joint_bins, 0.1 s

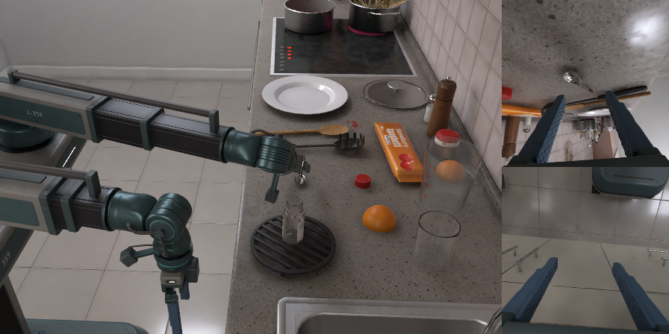R joints 10 15 39 0 -90 -10, 498 -253 251, 0 -1 -100, 0 100 -1, 80. L joints -20 110 149 -51 -94 93, 718 126 339, 19 75 -63, -97 25 1, 58. Torso joints 622. Camera 677 -915 1059, -5 82 -57, 100 5 -1

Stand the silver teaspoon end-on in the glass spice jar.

128 128 128 128 128 128 255 129 134 134 130 120 135 185 128
